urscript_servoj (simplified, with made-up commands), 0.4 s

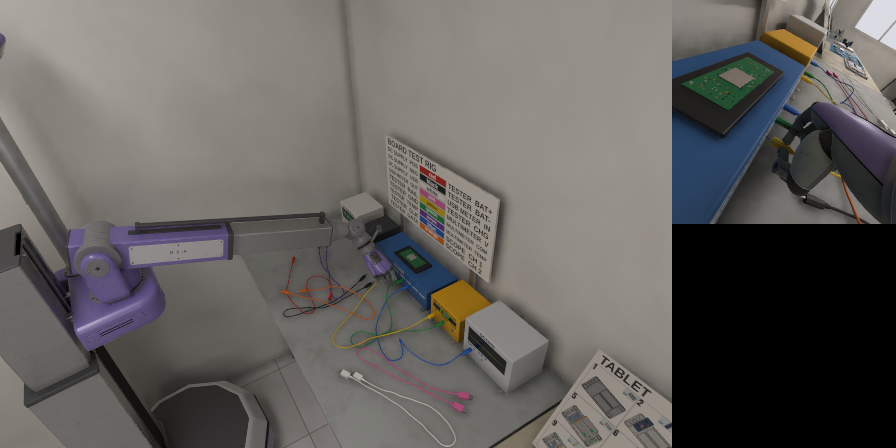R joints 9 73 314 -41 -62 107, 862 -229 27, 26 -2 -96, -6 -100 0, 0, tips 18 38 105, 19 57 104, 7 33 70, -8 29 64, -17 31 56. Torso joints 697. Base. Camera 192 -1169 1098, 38 73 -57, 84 -53 -12
servoj([0.1513, 1.2764, 0.314, -0.7204, -1.0747, 1.8617])
rq_move(255)
set_thumb([0.018, 0.038, 0.105])
set_index([0.019, 0.057, 0.104])
set_middle([0.007, 0.033, 0.070])
set_ring([-0.008, 0.029, 0.064])
set_little([-0.017, 0.031, 0.056])
set_torso([0.697])
set_base([0.000, 0.000, 0.0000])

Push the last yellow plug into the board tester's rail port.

servoj([0.1461, 1.2814, 0.327, -0.7238, -1.1121, 1.8988])
set_thumb([0.021, 0.058, 0.087])
set_index([0.023, 0.039, 0.091])
set_middle([0.007, 0.032, 0.071])
set_ring([-0.008, 0.029, 0.062])
set_little([-0.016, 0.031, 0.057])
set_base([0.000, 0.000, 0.0001])
